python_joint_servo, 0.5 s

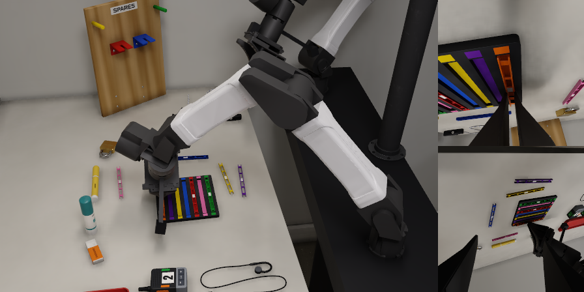R joints 25 -41 140 42 80 25, 238 -162 972, 49 43 -76, -17 90 40, 75. L joints 21 44 88 25 56 -58, 498 60 804, 9 -64 -76, 100 8 6, 8. Camera 416 927 1578, -5 -80 -59, -100 6 0
right.servo_j([0.441, -0.711, 2.437, 0.725, 1.393, 0.444])
right.gripper.move(0.075)
left.servo_j([0.370, 0.767, 1.535, 0.444, 0.972, -1.020])
left.gripper.move(0.008)

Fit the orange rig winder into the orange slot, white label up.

left.servo_j([0.369, 0.847, 1.378, 0.615, 0.970, -1.023])
left.gripper.move(0.003)
